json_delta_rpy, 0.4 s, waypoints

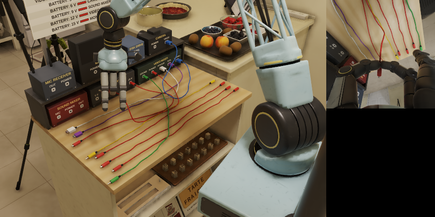R 683 -4 191, 5 13 -99, -75 66 5, 0, tips 0 -13 158, 30 95 176, 0 8 160, -30 95 176. Camera -56 687 832, 48 -66 -59, -81 -59 0

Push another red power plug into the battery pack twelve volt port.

{"arm": {"position": {"x": 8.6, "y": -63.5, "z": 5.5}, "rotation": {"roll": -1.6, "pitch": -0.5, "yaw": -17.8}, "thumb": {"thumb_x": 0.0, "thumb_y": 8.8, "thumb_z": -5.2}, "index": {"index_x": 0.0, "index_y": 0.1, "index_z": -0.1}, "middle": {"middle_x": 0.0, "middle_y": -13.9, "middle_z": -9.3}, "ring": {"ring_x": 0.0, "ring_y": 0.5, "ring_z": 0.0}}}
